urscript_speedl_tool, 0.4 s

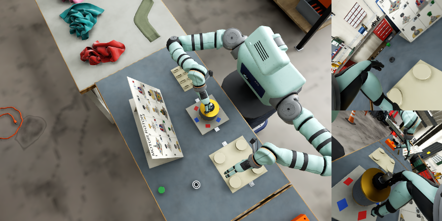R 155 1150 448, 1 100 0, 34 0 -94, 71, tips 13 -1 105, 18 85 104, 4 81 105. L 292 1155 124, 0 100 0, 87 0 50, 81, tips 13 23 96, 18 -101 97, 3 -102 98. Base. Camera 1279, -4 94 34, 100 4 0

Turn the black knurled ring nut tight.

speedl(in_tool([0.036, -0.088, 0.002, 0.00, 0.00, 0.00]), a=5) # right
rq_move(52) # right
set_thumb([0.000, 0.000, 0.000]) # right
set_index([-0.003, -0.011, -0.001]) # right
set_middle([0.001, -0.003, -0.002]) # right
speedl(in_tool([0.002, 0.000, -0.001, 0.00, 0.00, 0.00]), a=5) # left
rq_move(0) # left
set_thumb([0.000, 0.000, 0.000]) # left
set_index([0.000, 0.000, 0.000]) # left
set_middle([0.000, 0.000, 0.000]) # left
set_base([0.000, 0.000, 0.000])
